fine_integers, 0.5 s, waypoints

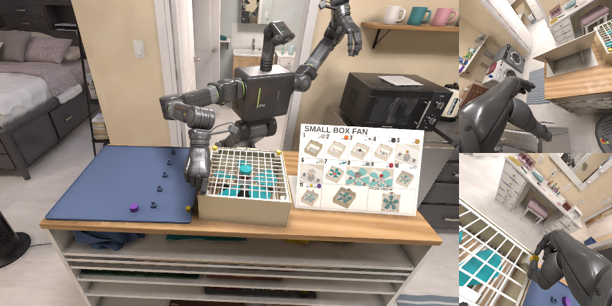R 572 -514 124, 0 0 -100, 92 -40 0, 5, tips 18 32 107, 18 60 108, 7 44 65, -10 42 57, -22 42 52. L 261 238 442, 0 0 -100, -100 0 0, 96, tips 15 12 123, 21 -106 124, 4 -106 125, -13 -107 122, -28 -104 102. Base. Camera 1130 -682 640, -76 34 -55, 39 92 3
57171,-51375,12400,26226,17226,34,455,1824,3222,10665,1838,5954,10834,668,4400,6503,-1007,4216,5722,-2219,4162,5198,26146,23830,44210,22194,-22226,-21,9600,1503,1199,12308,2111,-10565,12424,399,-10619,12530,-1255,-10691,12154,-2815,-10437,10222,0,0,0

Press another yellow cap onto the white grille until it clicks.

57175,-51293,11834,26231,17223,36,0,1820,3421,10477,1907,5546,10628,668,4399,6513,-1037,4295,5638,-2188,4162,5208,26150,23818,44210,22201,-22235,-35,9600,1500,1198,12309,2112,-10565,12424,399,-10619,12530,-1256,-10691,12154,-2815,-10437,10222,-9,-12,-2
